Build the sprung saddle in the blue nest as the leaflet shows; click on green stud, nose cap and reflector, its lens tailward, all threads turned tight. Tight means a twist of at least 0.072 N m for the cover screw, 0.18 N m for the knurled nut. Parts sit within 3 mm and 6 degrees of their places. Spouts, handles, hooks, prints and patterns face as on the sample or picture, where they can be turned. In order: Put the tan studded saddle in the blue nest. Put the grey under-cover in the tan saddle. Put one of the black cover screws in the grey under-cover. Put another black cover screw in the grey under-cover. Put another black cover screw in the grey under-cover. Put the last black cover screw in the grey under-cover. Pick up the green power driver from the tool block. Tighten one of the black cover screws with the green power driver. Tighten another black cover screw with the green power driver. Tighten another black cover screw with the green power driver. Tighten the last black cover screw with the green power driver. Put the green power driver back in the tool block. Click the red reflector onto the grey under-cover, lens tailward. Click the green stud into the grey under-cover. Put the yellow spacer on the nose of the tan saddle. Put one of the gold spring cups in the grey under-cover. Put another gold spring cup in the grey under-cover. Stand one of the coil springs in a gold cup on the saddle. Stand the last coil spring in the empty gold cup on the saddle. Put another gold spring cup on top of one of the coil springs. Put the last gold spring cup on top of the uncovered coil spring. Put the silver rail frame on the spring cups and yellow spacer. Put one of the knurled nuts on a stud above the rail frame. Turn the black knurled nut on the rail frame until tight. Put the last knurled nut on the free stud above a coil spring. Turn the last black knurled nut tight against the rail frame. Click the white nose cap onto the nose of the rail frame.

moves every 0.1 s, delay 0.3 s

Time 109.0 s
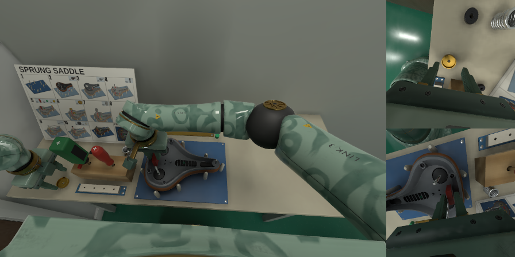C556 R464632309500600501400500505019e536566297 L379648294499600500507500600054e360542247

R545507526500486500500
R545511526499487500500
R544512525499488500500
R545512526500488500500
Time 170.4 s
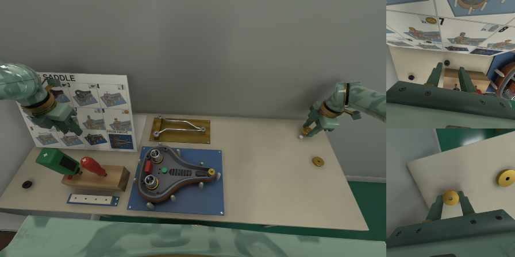C556 R618651346500600500493500400038e606561284 L395621326499600500598501482039e365537267

R450490481499502501500
R450490481499503500500
R450490481
R450491480499502500500
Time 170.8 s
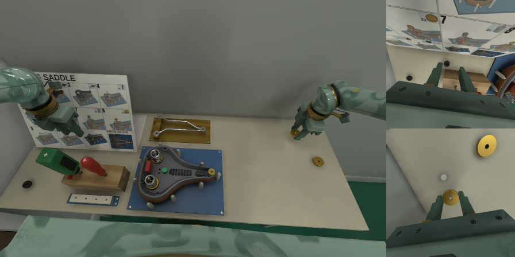C556 R599646339500600501490501400038e615553278 L394623326500600499599500484039e366537267

R450490481499502500500
R451490481499502500500
R451490481500502501500
R450490481500503501500
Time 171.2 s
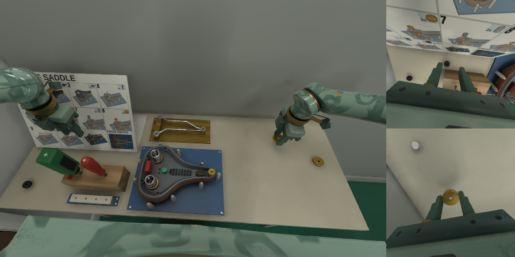C556 R577641331500600501487501401038e615550279 L394623326500600499599500484039e366537268

R451490481
R451490481500502500500
R450490481500502500500
R451491482499502500500
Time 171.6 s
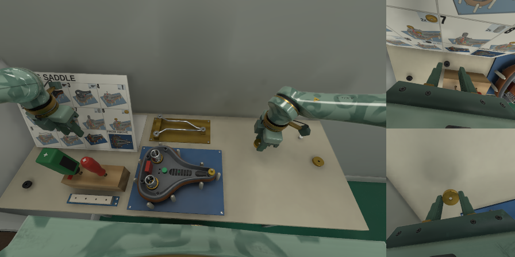C556 R556637323500600501483501401038e611550284 L394623326499600499599500484039e366537268

R451491482499502500500
R451490481500503500500
R451490481
R451490481500502500500
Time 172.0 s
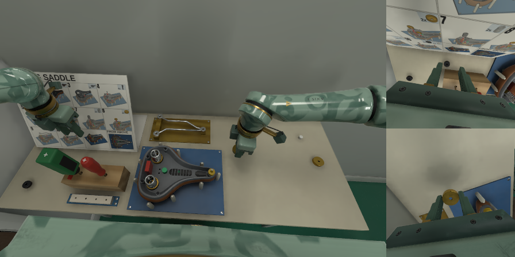C556 R534633315500600500480500402038e600551292 L394623326499600499599500484039e366537268

R451491481500502500500
R450491481500502500500
R451490481500502501500
R451490481500503501500
